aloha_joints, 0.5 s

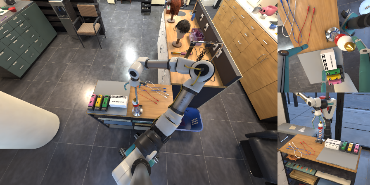R joints -4 131 2 116 -52 64 111, 409 -317 258, 9 6 -99, -2 100 5, 159, tips 0 -71 200, 103 52 191, -62 36 200. Torso joints 367. Base. Head -42 60. Camera 45 -55 1026, 37 -33 -87, -67 -74 0
[-0.067, 2.292, 0.029, 2.027, -0.915, 1.109, 1.930, 0.91, 0.000, -0.071, 0.200, 0.103, 0.052, 0.191, -0.062, 0.036, 0.200, 0.367, 0.000, 0.000, 0.000, -0.734, 1.048]

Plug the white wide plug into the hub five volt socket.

[-0.119, 2.301, 0.073, 2.015, -0.942, 0.977, 1.976, 0.68, 0.000, -0.048, 0.200, 0.083, 0.049, 0.200, -0.043, 0.025, 0.200, 0.367, 0.000, 0.000, 0.000, -0.733, 1.048]
